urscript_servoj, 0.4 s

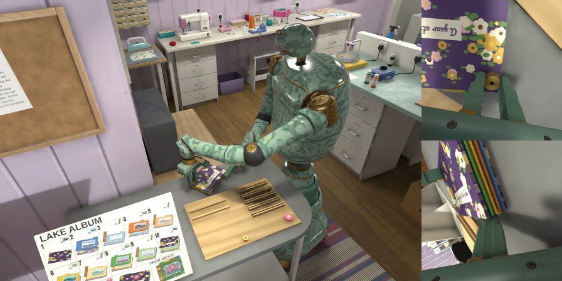R joints 19 0 -61 100 0 -65 -39, 423 134 20, 69 48 -54, -44 -31 -84, 0. L joints 76 19 -75 59 102 -104 21, 590 163 44, -1 0 -100, 76 65 -1, 20. Torso joints 342. Base. Camera 566 1094 936, -7 -81 -59, -99 13 -7
servoj([0.3396, 0.0053, -1.0577, 1.7425, 0.0058, -1.1349, -0.6794]) # right
rq_move(255) # right
servoj([1.3214, 0.3355, -1.3132, 1.0290, 1.7857, -1.8187, 0.3728]) # left
rq_move(209) # left
set_torso([0.342])
set_base([0.000, 0.000, 0.0000])

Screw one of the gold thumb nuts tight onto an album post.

servoj([0.3399, 0.0050, -1.0570, 1.7448, 0.0076, -1.1371, -0.6799]) # right
servoj([1.3047, 0.3338, -1.2740, 1.0297, 1.7722, -1.8453, -0.5173]) # left
rq_move(255) # left
set_torso([0.341])
set_base([0.000, 0.000, 0.0005])
